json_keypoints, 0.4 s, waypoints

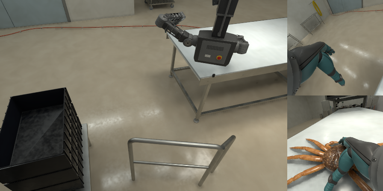R 797 -125 881, 58 27 -77, 44 -90 2, 96, tips 14 -36 107, 21 129 108, 4 129 110, -13 130 105. L 397 476 1131, 10 -3 -99, 6 -100 4, 96, tips 15 12 123, 21 -106 124, 4 -106 125, -13 -107 122. Base. Camera -1698 213 2171, 67 19 -71, 28 -96 0
{"right": {"points": [727.2, -157.8, 973.3, 771.4, -73.1, 880.3, 822.6, -177.2, 882.1], "thumb": [13.7, -36.0, 106.8], "index": [21.4, 129.4, 107.7], "middle": [3.8, 129.5, 109.7], "ring": [-13.1, 129.8, 105.2]}, "left": {"points": [386.0, 480.6, 1250.8, 401.0, 418.6, 1133.8, 393.9, 534.3, 1129.1], "thumb": [15.0, 12.0, 123.1], "index": [21.1, -105.7, 124.2], "middle": [4.0, -106.2, 125.3], "ring": [-12.6, -106.9, 121.6]}, "base": [0.0, 0.0, 0.000]}

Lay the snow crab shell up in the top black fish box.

{"right": {"points": [727.3, -157.7, 973.5, 771.4, -73.0, 880.5, 822.6, -177.1, 882.4], "thumb": [-0.3, 0.3, 124.2], "index": [25.3, 114.0, 118.3], "middle": [4.5, 120.9, 120.3], "ring": [-13.9, 119.9, 115.9]}, "base": [0.0, 0.1, 0.000]}
